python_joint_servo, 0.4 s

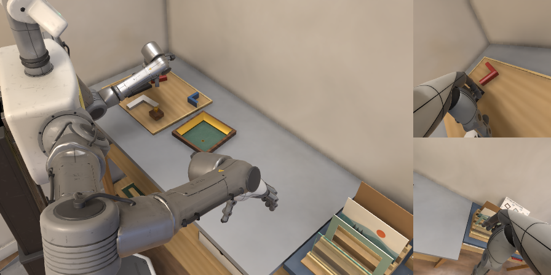R joints 46 121 -57 129 -96 37 -142, 428 -419 377, 0 0 -100, 100 0 0, 104, tips 9 -10 133, 25 112 135, 6 113 135, -11 113 131. L joints 11 20 13 93 -11 -99 72, 509 559 85, 1 -13 -99, -5 -99 13, 25, tips 15 -22 122, 17 -79 124, 7 -47 80, -11 -44 71. Torso joints 916. Base. Camera 81 -916 1194, 31 65 -69, 91 -42 1
right.servo_j([0.804, 2.109, -0.990, 2.253, -1.678, 0.639, -2.473])
right.gripper.move(0.104)
right.move_thumb(0.009, -0.010, 0.133)
right.move_index(0.025, 0.112, 0.135)
right.move_middle(0.006, 0.113, 0.135)
right.move_ring(-0.011, 0.113, 0.131)
left.servo_j([0.200, 0.346, 0.220, 1.624, -0.198, -1.736, 1.263])
left.gripper.move(0.025)
left.move_thumb(0.015, -0.022, 0.122)
left.move_index(0.017, -0.079, 0.124)
left.move_middle(0.007, -0.047, 0.080)
left.move_ring(-0.011, -0.044, 0.071)
torso.move(0.916)
base.move(0.000, 0.000, 0.000)

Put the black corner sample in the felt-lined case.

right.move_middle(0.007, 0.113, 0.135)
left.servo_j([0.216, 0.384, 0.369, 1.466, -0.198, -1.733, 1.382])
